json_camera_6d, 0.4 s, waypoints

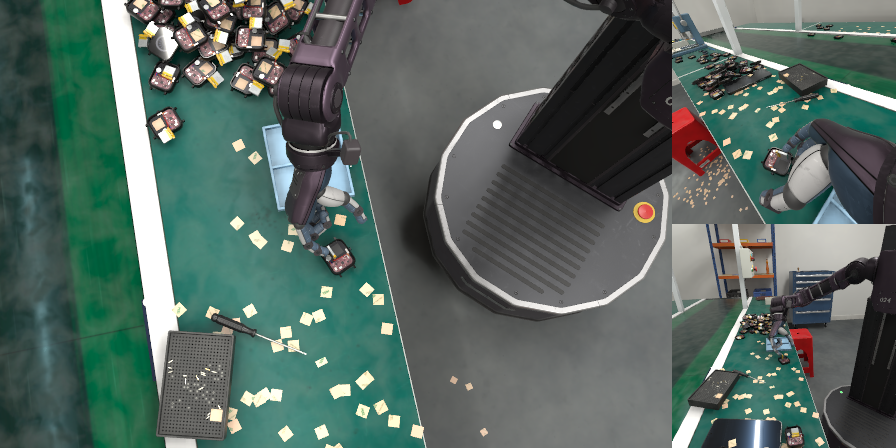R 6 13 868, 59 53 61, -74 66 14, 36, tips 13 6 104, 12 72 105, 5 37 62, -9 34 56, -18 33 50. Camera 895, 0 -21 -98
{"arm": {"position": [0.006, 0.013, 0.868], "rotation": [0.326, 0.538, -0.778, -0.740, 0.657, 0.144], "gripper": 0.036, "thumb": [0.013, 0.006, 0.104], "index": [0.012, 0.072, 0.105], "middle": [0.005, 0.037, 0.062], "ring": [-0.009, 0.034, 0.056], "little": [-0.018, 0.033, 0.050]}}

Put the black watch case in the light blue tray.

{"arm": {"position": [0.014, 0.007, 0.877], "rotation": [0.408, 0.480, -0.776, -0.778, 0.628, -0.020], "gripper": 0.036, "thumb": [0.013, 0.006, 0.104], "index": [0.013, 0.073, 0.105], "middle": [0.005, 0.037, 0.062], "ring": [-0.009, 0.034, 0.056], "little": [-0.018, 0.032, 0.050]}}
